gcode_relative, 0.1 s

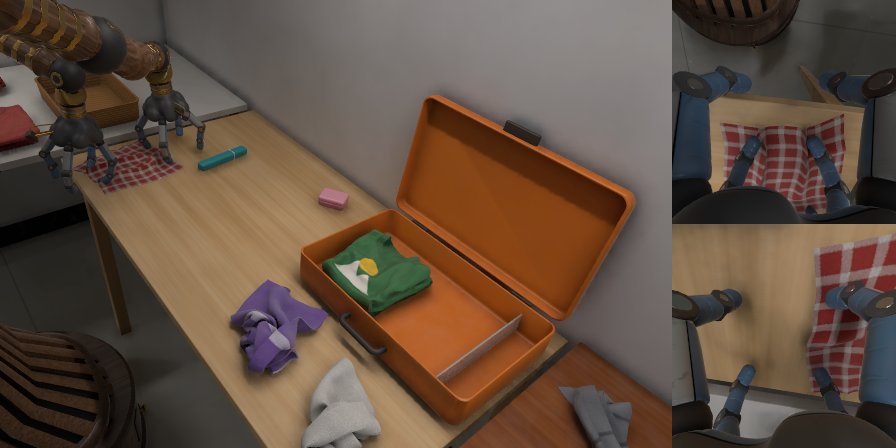R 636 293 23, 9 1 -100, -79 60 -6, 139, tips 0 -78 179, 78 -2 178, -2 81 178, -75 0 179. L 352 257 22, -10 -2 -100, -79 60 7, 110, tips 0 68 179, 65 0 179, 0 -61 178, -61 1 178. Base. Camera 100 -1089 850, 53 59 -61, 78 -62 8

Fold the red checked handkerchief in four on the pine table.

T1 G91 G1 X-1.0 Y-0.3 Z-0.2 A0.0 B0.0 C0.0 S130.3
T1 M100 (thumb) 0.0 1.2 0.0
T1 M100 (index) -1.4 0.2 0.7
T2 G91 G1 X1.6 Y0.4 Z0.0 A0.0 B0.0 C0.0 S115.4
T2 M100 (thumb) 0.0 6.2 -0.4
T2 M100 (index) 5.2 0.0 0.2
T2 M100 (middle) -0.1 -7.3 -0.6
T2 M100 (ring) -7.7 0.0 -0.7
